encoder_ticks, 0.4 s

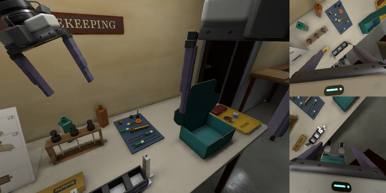R joints 145 9 -106 77 -37 98 -116, 372 -11 393, 0 0 -100, 0 -100 0, 128. L joints 7 118 21 93 135 -99 45, 365 394 383, 19 -26 -95, 43 -84 32, 128. Torso joints 359. Base. Camera 153 39 518, 80 38 -45, 43 -90 0
3694,2151,842,2926,1631,3165,730,128,2125,3392,2292,3111,3581,923,2564,128,359,0,0,2048

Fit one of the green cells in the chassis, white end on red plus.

3694,2151,841,2925,1631,3166,729,128,2291,3241,2144,3097,3567,959,2724,128,358,0,0,2048
